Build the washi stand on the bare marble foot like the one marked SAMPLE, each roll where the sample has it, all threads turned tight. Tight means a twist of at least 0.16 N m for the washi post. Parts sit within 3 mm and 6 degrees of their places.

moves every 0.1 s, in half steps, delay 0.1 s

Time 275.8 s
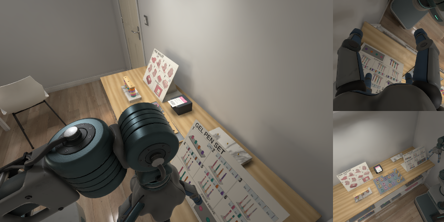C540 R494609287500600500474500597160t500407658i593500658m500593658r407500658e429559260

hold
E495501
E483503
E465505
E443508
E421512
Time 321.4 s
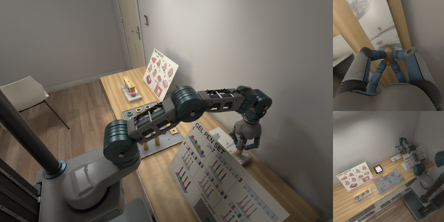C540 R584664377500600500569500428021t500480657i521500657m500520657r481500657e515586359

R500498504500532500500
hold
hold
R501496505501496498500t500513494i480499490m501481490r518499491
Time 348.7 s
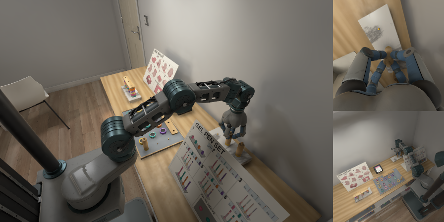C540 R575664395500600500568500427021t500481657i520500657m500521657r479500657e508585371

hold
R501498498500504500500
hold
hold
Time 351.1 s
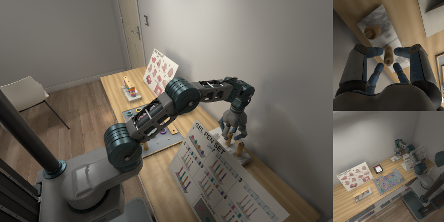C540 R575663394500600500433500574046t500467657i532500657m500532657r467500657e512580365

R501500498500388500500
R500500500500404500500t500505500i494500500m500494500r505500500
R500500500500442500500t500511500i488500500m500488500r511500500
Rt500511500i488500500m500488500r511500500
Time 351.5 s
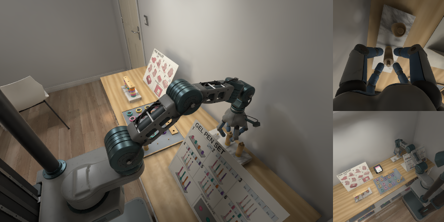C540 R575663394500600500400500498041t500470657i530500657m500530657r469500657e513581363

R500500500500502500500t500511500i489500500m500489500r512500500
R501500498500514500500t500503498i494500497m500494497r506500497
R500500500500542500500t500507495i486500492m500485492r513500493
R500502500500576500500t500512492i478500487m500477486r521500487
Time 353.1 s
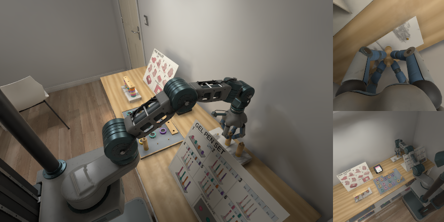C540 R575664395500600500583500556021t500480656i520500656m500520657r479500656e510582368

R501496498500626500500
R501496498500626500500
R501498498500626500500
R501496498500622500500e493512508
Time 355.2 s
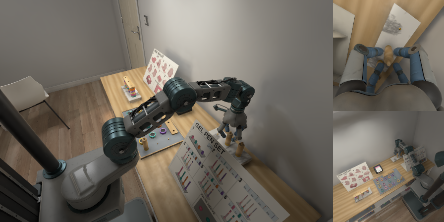C540 R575663394500600500596500529045t500468657i532500657m500532657r468500657e510583369

R500500500500374500500
R499500497500376500500
R500500500498376499500
R500498500498374499500
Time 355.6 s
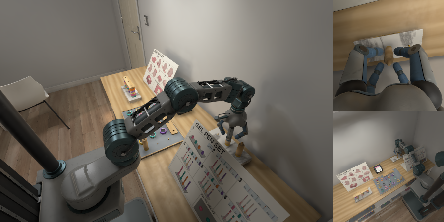C540 R575663394500600500538500593045t500468657i533500658m500532657r468500658e511582367

R500500500500374500500
R500500500500374500500
R500500500500376500500
R499498502500376500500
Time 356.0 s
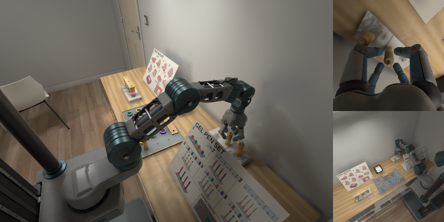C540 R575663394500600500461500592045t500468657i533500658m500532657r468500658e512581365

R500500500500376500500
R501500498500386500500
R500500500500404500500t500505501i493500500m500495501r506500500
R500500500500444500500t500511501i487500500m500489501r512500500
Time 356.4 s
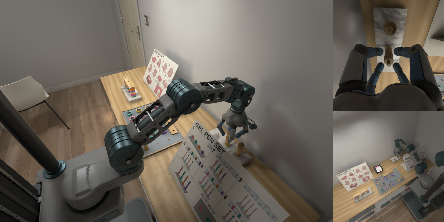C540 R575663394500600500402500519045t500468657i533500658m500532657r468500658e513581363

Rt500512500i487500500m500489500r512500500
R500500500500502500500t500507499i494500499m500494499r506500499
R500500500500512500500t500506497i491500496m500491496r509500496
R500500500500542500500t500510495i484500492m500484492r516500492
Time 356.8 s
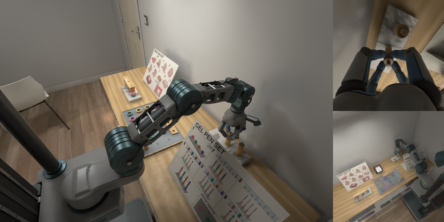C540 R575663394500600500400500495025t500478658i522500658m500523658r478500658e513581363

R500498500501576498500t500514492i477500487m500477488r523500487
R500498500501602498500t500514493i476500487m500477488r524500487
R500498500500616500500t500515492i475500485m500475486r525500486e491500516
R500496500500624500500
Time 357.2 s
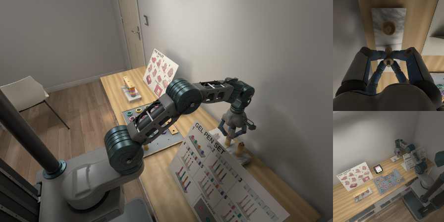C540 R575664394500600500409500541021t500480656i520500657m500521656r480500657e512580363

R500496500500626500500
R500496500500626500500
R500496500500626500500
R502496501500626500500
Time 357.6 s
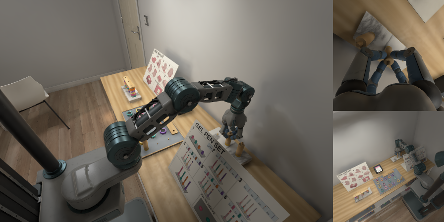C540 R575664394500600500474500597021t500480656i520500657m500521656r480500657e511581366

R503496499500626500500
R503496499500626500500
R503496499501626498500
R501496498501624498500
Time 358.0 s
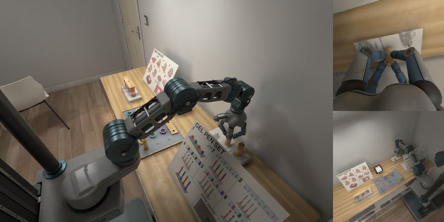C540 R575664394500600500560501580021t500480656i520500657m500520656r480500657e510582368

R503496499500624500500
R503496499500626500500e495512509
R501496498501626498500
R501496498501626498500
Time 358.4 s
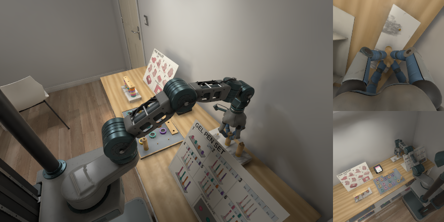C540 R575664395500600499600500504021t500480656i520500657m500520656r480500657e509584370

R501496498502624501500
R501496498502612501500
R501496498500594500500e494512506
R501496498500558500500
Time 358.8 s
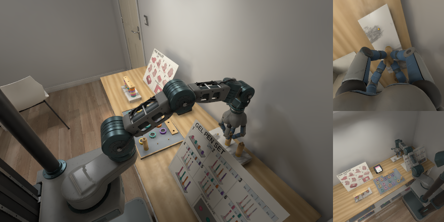C540 R575664395500600500568500427021t500480656i520500657m500520656r480500657e509585370

hold
hold
hold
R501496498501498498500t500507497i487500494m500487494r513500494
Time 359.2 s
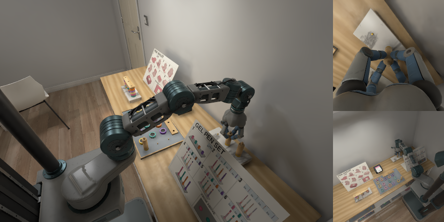C540 R575664395499600500547500412021t500480656i520500657m500520656r480500657e508587371

R501494498501490498500t500499500i499500500m500499500r499500500
R501494498500458500500t500498500i502500500m500502500r498500500
R501496498500424500500t500496500i504500500m500504500r496500500
R501498498500396500500t500491500i511500500m500510500r491500500
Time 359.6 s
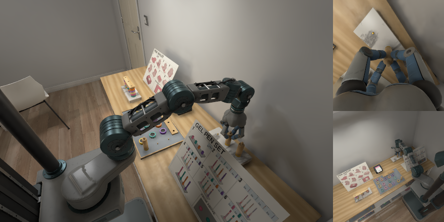C540 R575663395500600500557500418025t500478657i521500657m500522657r477500657e508586371

R498502499498382499500t500490500i511500500m500510500r490500500
R498502499498376499500i508500500r493500500
R497500501499374502500t500497500m500503500
R500500500499374502500
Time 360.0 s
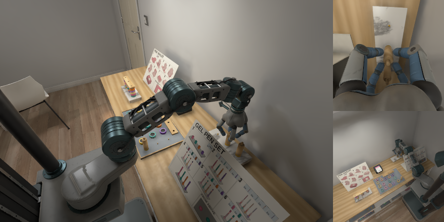C540 R575663394501600500599499484044t500468657i531500657m500531657r468500657e509583370

R500500500500374500500
R499500502500374500500
R499498502500374500500
R500500500500376500500e502498497
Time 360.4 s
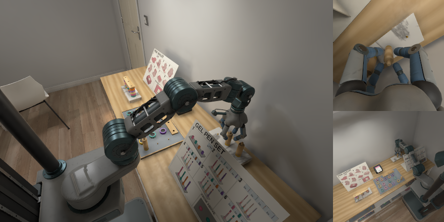C540 R575663394500600500574500567045t500467657i532500657m500532657r468500657e510582368

R500500500500376500500
R499500502498374499500
R501500498498374499500
R499500497500376500500
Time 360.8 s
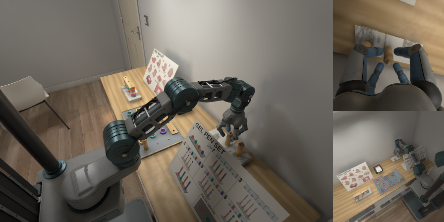C540 R575663395500600500493500600045t500467657i532500657m500532657r468500657e511581367

R500500500500376500500
R500500500500374500500
R500500500500376500500
R500498500500388500500
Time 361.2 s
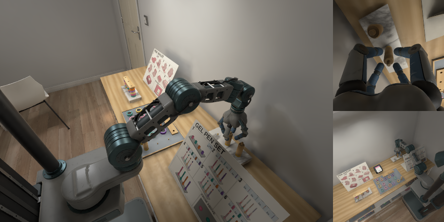C540 R575663394500600500425500566045t500467657i532500657m500532657r468500657e512581364

R500498500500404500500t500504500i495500500m500495500r505500500
R500500500500442500500t500510500i488500500m500489500r511500500
Rt500510500r511500500
R499500502501502498500t500511500i489500500m500489500r511500500
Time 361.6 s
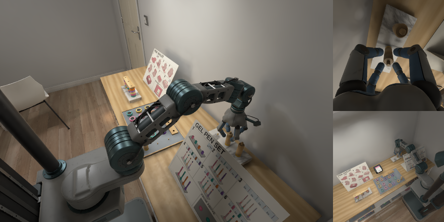C540 R575663394499600500400499495038t500471657i528500657m500528657r472500657e513581363

R500500500501514498500t500501500i496500499m500497499r504500499
R500500500500542500500t500505497i490500495m500490495r511500495
R500502500500574500500t500510494i481500489m500481489r519500489
R500500500500602500500t500513493i478500487m500478487r523500487
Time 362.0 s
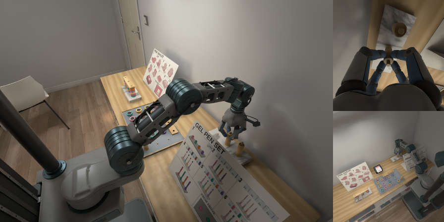C540 R575663394500600500400500507024t500478657i521500657m500522657r478500658e513580363

R501498498500618500500t500513493i476500486m500477487r524500486
R503498499500624500500i477500486
R501498498500626500500m500477487
R501498498500626500500
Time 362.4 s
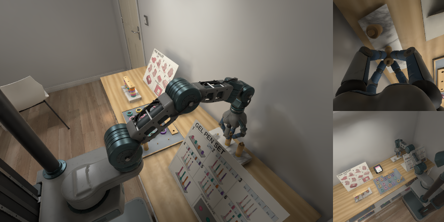C540 R575664394500600500435500576021t500480655i520500656m500520656r480500657e512581365

R501498498500626500500e492506514
R501498498500626500500
R503496499500626500500
R503496499500626500500
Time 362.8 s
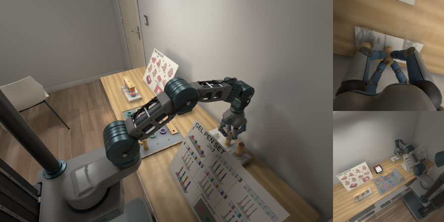C540 R575664394500600500518500598021t500480655i520500656m500520656r480500657e510582367

R501496498500626500500
R501496498501626498500
R501496498501626498500
R501496498500626500500
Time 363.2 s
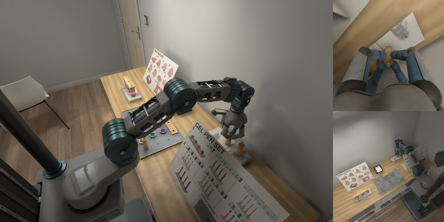C540 R575664395500600500588500547021t500480655i520500656m500520656r480500657e510583369

R501496498502626501500
R501496498501626498500e492510509
R501496498501624498500
R501496498500612500500
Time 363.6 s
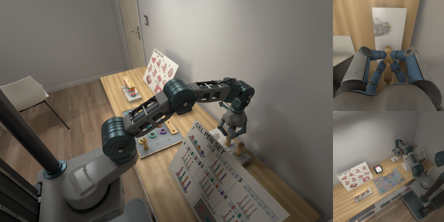C540 R575664395500600500592500460021t500480655i520500656m500520656r480500657e509584370

R501496498502594501500
R501496498500556500500
R501496498501522498500
hold
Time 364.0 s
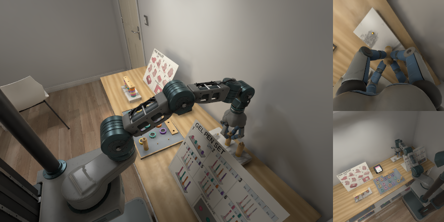C540 R575664395500600500549500413021t500480655i520500656m500520656r480500657e508586371

hold
R501496498500496500500t500509496i482500491m500483491r518500490
R501496498500488500500t500503498i494500497m500494497r506500497
R501496498500458500500t500499500i501500500m500501500r499500500
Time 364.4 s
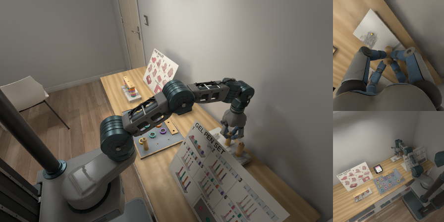C540 R575664395500600500548500412021t500480655i520500656m500520656r480500657e508586371

R501496498500424500500t500497500i503500500m500503500r497500500
R501496498500396500500t500496500i505500500m500505500r495500500
R500498500500382500500t500490501i511500500m500510501r490500500
R497500501500376500500t500489501
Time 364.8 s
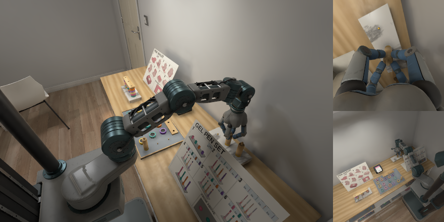C540 R575663394500600500576500435027t500476656i522500657m500522656r477500657e509585370

R497502501500374500500t500494502e498496499
R500502500498374499500m500503500
R499500502498374499500t500501500
R500500500500374500500m500501500
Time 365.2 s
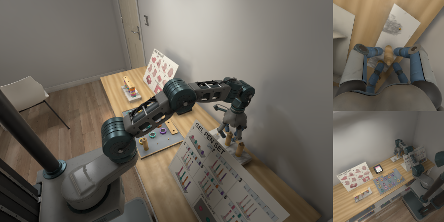C540 R575663394500600500596500529045t500467658i532500657m500531657r468500657e509583369

R501498498500374500500
R500500500500376500500
R499500502498376499500
R500500500498374499500
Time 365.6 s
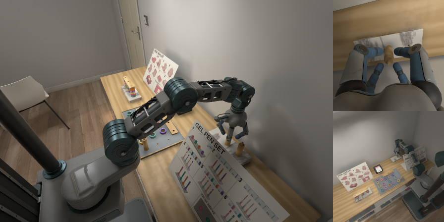C540 R575663394500600500547500588045t500468657i533500657m500532657r467500657e510582367

R500500500498374499500
R500500500500376500500
R498500499499376502500
R498498499500374500500
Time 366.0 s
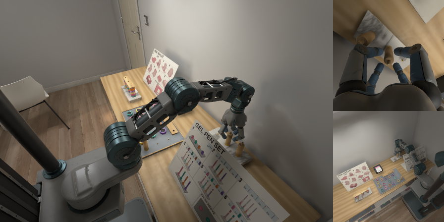C540 R575663395500600500451500587045t500468657i533500657m500532657r467500657e511581366

R500498500500376500500
R500500500500388500500
R500502500500404500500t500505500i496500500m500495500r505500500
R500500500500442500500t500511500i490500500m500489500r511500500
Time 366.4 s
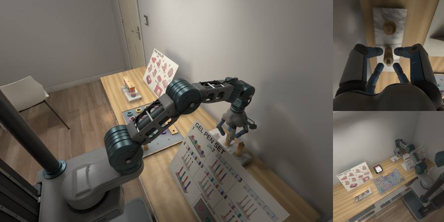C540 R575663394500600500404500528045t500468657i533500657m500532657r467500657e513581363

Rt500511500i490500500m500489500r511500500
R500500500501502498500t500511500i489500500m500489500r511500500
R503500499501514498500t500504500i494500500m500495500r505500500
R501500498500542500500t500499500m500501500r499500500
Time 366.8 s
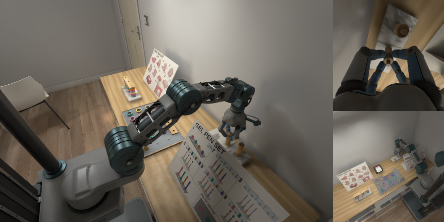C540 R575663394500600500400500495025t500478658i523500657m500522658r478500657e513581363

R500502500499574502500t500504498i495500498m500492497r507500497
R500502500500602500500t500511495i486500493m500481491r518500491
R500500500500618500500t500518491i477500486m500473485r526500485
R500498500500624500500t500518491i475500485m500472484r527500485
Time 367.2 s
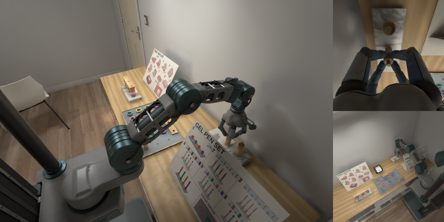C540 R575663394500600500405500531023t500479657i521500657m500522658r478500658e512581364

R500498500500626500500t500517491r526500485e491502516
R500498500500626500500
R500498500500626500500
R502498501500626500500
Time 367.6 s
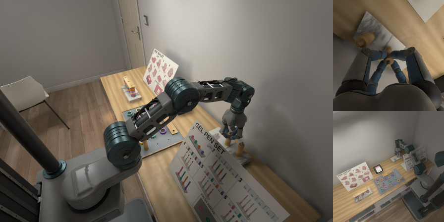C540 R575664394500600500474500597021t500481657i520500656m500521658r480500657e511581366

R502498501500626500500
R503498499500626500500
R503498499500626500500
R503498499501626498500
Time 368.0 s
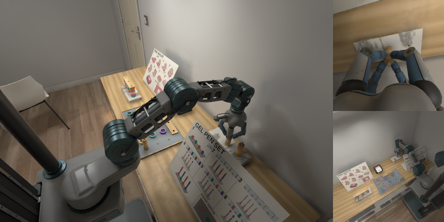C540 R575664394500600500559500580021t500481657i520500656m500521658r480500657e510582368

R503498499501624498500
R503498499500624500500e495512509
R503498499502626501500
R503498499501626498500
